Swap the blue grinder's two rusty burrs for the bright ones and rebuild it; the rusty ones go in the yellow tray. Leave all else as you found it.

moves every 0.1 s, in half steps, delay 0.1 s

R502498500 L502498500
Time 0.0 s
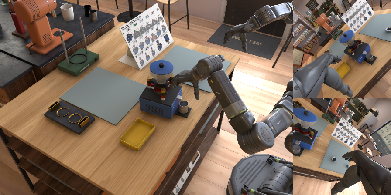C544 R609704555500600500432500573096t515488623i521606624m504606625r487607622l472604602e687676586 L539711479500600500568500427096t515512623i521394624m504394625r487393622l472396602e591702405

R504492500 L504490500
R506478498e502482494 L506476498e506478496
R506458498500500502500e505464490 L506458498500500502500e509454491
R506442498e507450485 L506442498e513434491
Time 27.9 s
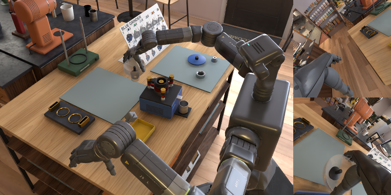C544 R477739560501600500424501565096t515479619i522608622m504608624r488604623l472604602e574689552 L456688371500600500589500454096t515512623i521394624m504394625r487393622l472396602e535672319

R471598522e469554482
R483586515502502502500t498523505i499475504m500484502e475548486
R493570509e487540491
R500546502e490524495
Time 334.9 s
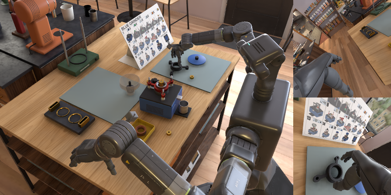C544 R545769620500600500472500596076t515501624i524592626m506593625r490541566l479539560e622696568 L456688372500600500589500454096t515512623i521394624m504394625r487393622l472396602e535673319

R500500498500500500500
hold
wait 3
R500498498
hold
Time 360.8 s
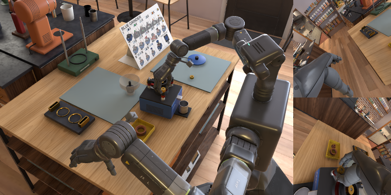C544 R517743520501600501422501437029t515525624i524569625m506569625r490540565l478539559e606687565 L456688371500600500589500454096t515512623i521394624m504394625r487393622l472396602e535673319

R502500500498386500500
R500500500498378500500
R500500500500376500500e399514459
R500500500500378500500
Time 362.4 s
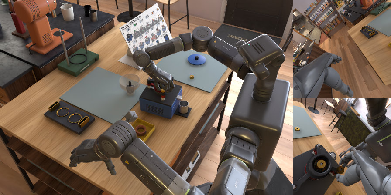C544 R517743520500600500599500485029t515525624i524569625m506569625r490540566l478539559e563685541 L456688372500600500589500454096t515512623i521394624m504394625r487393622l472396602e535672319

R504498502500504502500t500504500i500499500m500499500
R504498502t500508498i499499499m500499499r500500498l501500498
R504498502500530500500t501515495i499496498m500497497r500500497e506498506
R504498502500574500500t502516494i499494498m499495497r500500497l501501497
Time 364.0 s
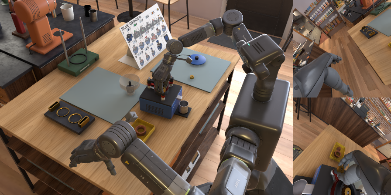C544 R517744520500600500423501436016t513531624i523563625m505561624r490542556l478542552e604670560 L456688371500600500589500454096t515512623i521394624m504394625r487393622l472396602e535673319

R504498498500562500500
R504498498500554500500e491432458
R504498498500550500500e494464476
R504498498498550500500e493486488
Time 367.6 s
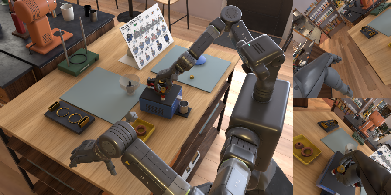C544 R517744520501600500406501535027t516526624i524568625m506568625r490542559l478541553e597668557 L456688371500600500589500454096t515512623i521394624m504394625r487393622l472396602e535673319

R500498502498414500500t499499500l500500503
R500498502498422500500m500501500r500500502l500500502
R498498502498426500500r500500502l500500502e519540519
R498498502498426502500r500500502e509562521
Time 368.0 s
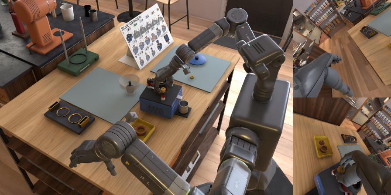C544 R518744520501600501402501479028t515525624i524568625m506569625r490542562l478541557e607674562 L456688371500600500589500454096t515512623i521394624m504394625r487393622l472396602e535673319

R500500504498422500500r500500502e493586520
R502500504500416500500l501500501
R502500504500410500500r500499501
R500498502500400500500r500499501l500499501
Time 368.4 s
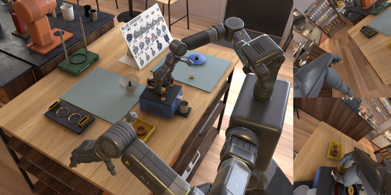C544 R517743520500600501427501432029t515525624i524568625m506569625r490542564l478541558e606687565 L456688371500600500589500454096t515512623i521394624m504394625r487393622l472396602e535673319

R500500500498388500500l500499501
R500500498498380500500r500499501
R500500500500378500500e395516459
R500500500500376500500r500499501
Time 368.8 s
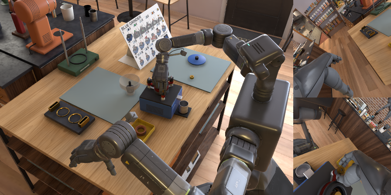C544 R517744520500600500504500400029t515525624i524568625m506569625r490541565l478540559e587695560 L456688371500600500589500454096t515512623i521394624m504394625r487393622l472396602e535673319

R502498500502376500500e400498443
R502500500502378500500e412490440
R502498502502378500500e422468437
R502498502502378500500e431440434
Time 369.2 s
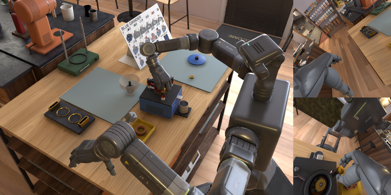C544 R517744519499600499569500428029t515525624i524568625m506569625r490540566l478540559e573695552 L456688371500600500589500454096t515512623i521394624m504394625r487393622l472396602e535673319

R502498504504384500500e450432439
R502496504504424500500
R504498504504468500500
Re498490494
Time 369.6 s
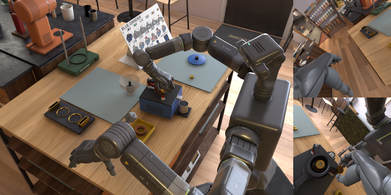C544 R517743519500600499599500484029t515525624i524568625m506569625r490540566l478540559e563685542 L456688371500600500589500454096t515512623i521394624m504394625r487393622l472396602e535672318

hold
hold
hold
hold
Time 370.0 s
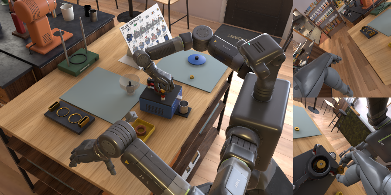C544 R517744520500600500599500484029t515525624i524568625m506569625r490540566l478540559e563684541 L456688371500600500589500454096t515512623i521394624m504394625r487393622l472396602e535672319

hold
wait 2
Rt500505500i500495500m500495500
R502496500500502500500t500511500i500490500m500490500
Rt500503500i500499500m500499500
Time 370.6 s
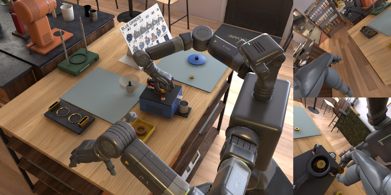C544 R517743520500600500599500484021t515528625i524564625m506564625r490540566l478540559e563684541 L456688371500600500589500454096t515512623i521394624m504394625r487393622l472396602e535672318

R504498500500510500500t501507498i499500499m500500499r500500498l501500499
R504500502500548500500t501513495i499497498m500499498r500500497l501500497
R504498502500590502500t502516495i499495498m500495498r500500497e534508532
R506498504500616500500t502517495i499494498m500494498r500500497l501500498
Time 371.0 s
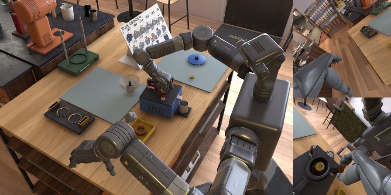C544 R517744520500600501594500465018t514530624i523563624m506563624r490540564l479540557e564685542 L456688371500600500589500454096t515512623i521394624m504394625r487393622l472396602e535672318

R508498501498622500500t503515496i499493499r500500497l500500498e568498556
R506496502498624500500t504516496i499494499r500500497l500500498e582494559
R506496500500622502500r500500497l500500498
R506498500498622500500t506516495r500501497l500501498e600490553
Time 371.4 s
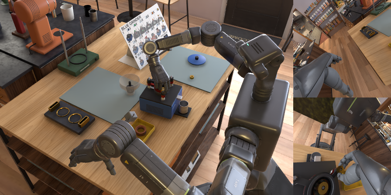C544 R517744520500600501538501408016t512530624i523562625m506562624r490540560l479540554e576684552 L456688371500600500589500454096t515512623i521394624m504394625r487393622l472396602e535672319

R506498500498622500500l500501498
R506498500498624500500e600464531
R508498497500622502500r500501498l500501498
R508498497498606502500e570444503
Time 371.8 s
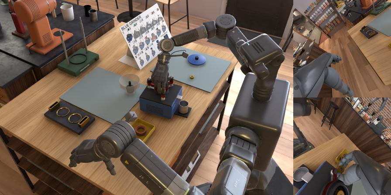C544 R517744520501600501449502414016t513531624i523563625m506562624r490541557l478541552e599678562 L456688372500600500589500454096t515512623i521394624m504394625r487393622l472396602e535673319

R506498496498594502500e545432487
R506498496498584502500i499493498r499502499
R506498494500570500500
R506498496500558500500e491416453
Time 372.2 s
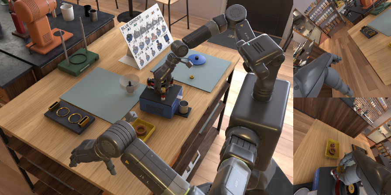C544 R517744520500600500413500451016t513531624i523563625m506562624r490542556l478542551e605668559 L456688372500600500589500454096t515512623i521394624m504394625r487393622l472396602e535673319

R506498496500550500500e490446465
R506498496500550500500e493470478
R506498496500554500500t506514496e493492492
R504498494500562500500e490512505
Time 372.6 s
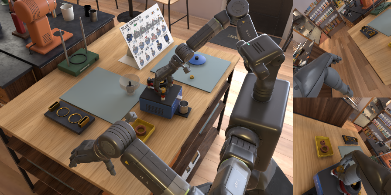C544 R517744520501600500401501485016t513532624i523564625m506563624r490543556l478542551e603657553 L456688371500600500589500454096t515512623i521394624m504394625r487393622l472396602e535672319

R504498494500570500500e483532515
R502498496500578502500e469542516
R502498496500594502500e444544508
R502498496500610500500
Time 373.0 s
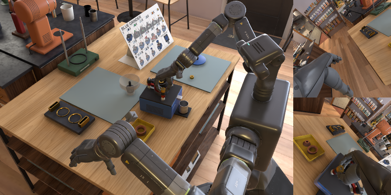C544 R517744520500600500406500533016t515532624i523564625m506563624r490543556l478542551e600662555 L456688372500600500589500454096t515512623i521394624m504394625r487393622l472396602e535673319

R500498496500618500500
R500498496502622500500
R500498498502620500500e403490430
R498498498500622500500
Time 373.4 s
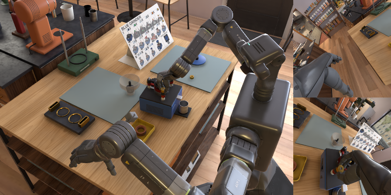C544 R518744520500600500458500591016t516532624i523564625m506562624r490543556l478542551e584663548 L456688371500600500589500454096t515512623i521394624m504394625r487393622l472396602e535672319

R498498500500622500500e424508441
R500498502500622500500e434510444
R500498502500622500500
R500498502500614498500e456522467
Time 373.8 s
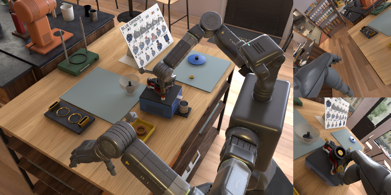C544 R517744520499600500537500593016t516531624i523564625m506562624r490543556l478542551e569664537 L456688371500600500589500454096t515512623i521394624m504394625r487393622l472396602e535672319

R500498502500576498500
Rt502514496i499491497
R502498504500508500500
hold
